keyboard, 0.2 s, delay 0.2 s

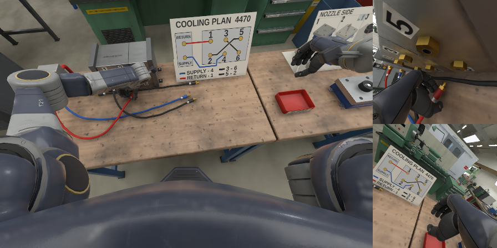R 357 336 347, 0 98 21, 1 -21 98, 26, tips 15 27 124, 21 67 125, 4 68 126, -12 68 121, -28 70 109. L -300 638 451, -15 96 -21, 80 -1 -60, 30, tips 15 -24 124, 21 -69 125, 4 -69 126, -13 -70 122, -28 -71 109. Base. Head 0 66. Camera 1520, 0 91 41, 100 0 0

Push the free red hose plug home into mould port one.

L> x11 thumb 0 -3 0 index 0 3 0 middle 0 4 0 ring 0 3 0 little 0 3 0
